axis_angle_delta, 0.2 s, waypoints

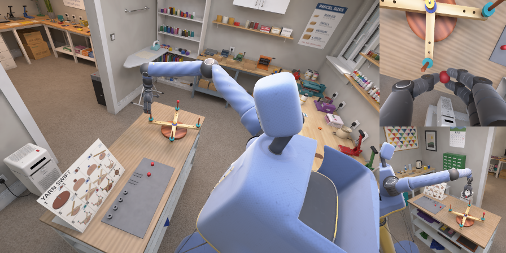R 967 -293 237, -4 4 -100, -59 81 6, 11, tips 0 -17 175, 15 18 177, -15 15 176. Base. Camera 89 475 1093, 40 -65 -65, -78 -61 13

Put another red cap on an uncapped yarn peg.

position: 3.3 -2.2 0.9; rotation: -0.53 -0.12 -0.84 1.2; gripper: 0.0; thumb: 0.0 2.6 -1.3; index: 0.0 -2.4 -1.1; middle: 0.0 -1.9 -0.8
base: 0.0 0.0 0.0
